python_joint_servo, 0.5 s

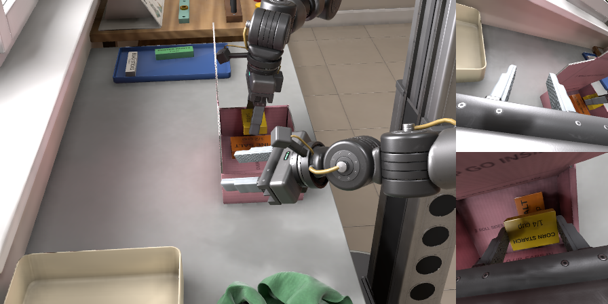R joints -2 11 -53 113 -16 -99 73, 273 -50 88, 16 -1 -99, -6 -100 0, 73. L joints -36 38 -4 121 -15 -4 40, 345 268 193, 76 -53 -38, -47 -85 25, 50. Torso joints 927. Base. Camera 429 1035 775, -8 -81 -58, -99 11 -3
right.servo_j([-0.028, 0.192, -0.923, 1.975, -0.286, -1.726, 1.276])
right.gripper.move(0.073)
left.servo_j([-0.631, 0.669, -0.078, 2.117, -0.269, -0.074, 0.705])
left.gripper.move(0.050)
torso.move(0.927)
base.move(0.000, 0.000, 0.000)

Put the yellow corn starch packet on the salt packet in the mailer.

right.servo_j([0.016, 0.229, -1.002, 1.853, -0.283, -1.592, 1.358])
right.gripper.move(0.070)
